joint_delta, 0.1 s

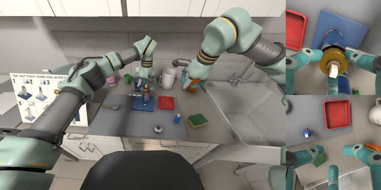R joints 102 46 -71 117 -136 133 -115, 473 -218 260, 31 0 -95, 70 -68 23, 36, tips 0 -26 147, 22 13 147, -22 13 147. L joints 95 0 -81 57 -134 124 145, 581 -31 160, 0 0 -100, -65 76 0, 40, tips 0 28 146, 24 -13 146, -24 -15 146. Torso joints 350. Base. Head -1 42. Camera 111 -3 530, 74 -1 -68, -2 -100 0

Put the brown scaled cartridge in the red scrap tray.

R500500500500500500500501t500500500i500500500m500500500 L493499521500469523678485t500470484i463521474m535524475 B500500500
